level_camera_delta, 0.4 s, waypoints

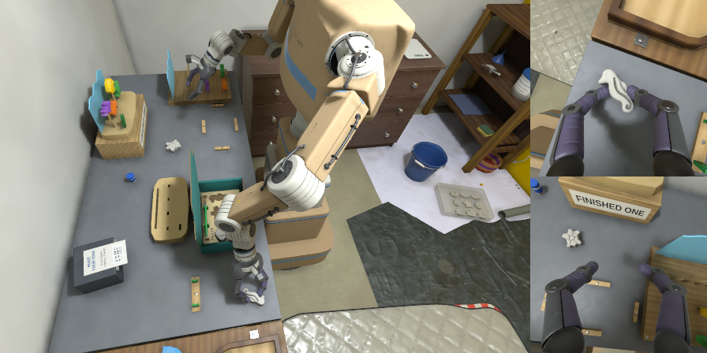R -249 756 984, -58 81 -11, -29 -9 95, 60, tips 0 -39 146, 0 38 147. L 24 906 243, 17 86 -48, -86 -11 -50, 23, tips 0 19 146, 0 -20 146. Base. Camera 926, 5 80 60, 100 -7 0

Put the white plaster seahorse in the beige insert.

R500500500500500500501t500500500i500500500 L500470501500497502485t500489496i500515494 B500500500
